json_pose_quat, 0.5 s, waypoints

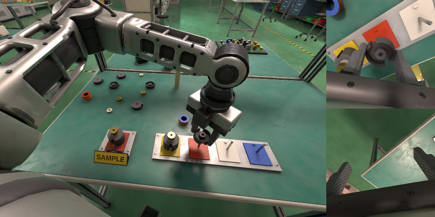R 250 -420 281, 0 1 -100, 20 98 1, 110. L 359 18 82, 0 0 -100, -43 -90 0, 48. Base. Head 24 45. Camera 115 33 400, 65 29 -70, 41 -91 0
{"right": {"position": [0.250, -0.420, 0.281], "rotation": [0.001, 0.100, 0.995, 0.003], "gripper": 0.110}, "left": {"position": [0.359, 0.018, 0.082], "rotation": [0.000, 0.976, -0.218, 0.000], "gripper": 0.048}, "base": [0.000, 0.000, 0.000], "head": [0.417, 0.779]}

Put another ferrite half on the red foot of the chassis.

{"left": {"position": [0.359, 0.018, 0.069], "gripper": 0.045}, "head": [0.415, 0.778]}
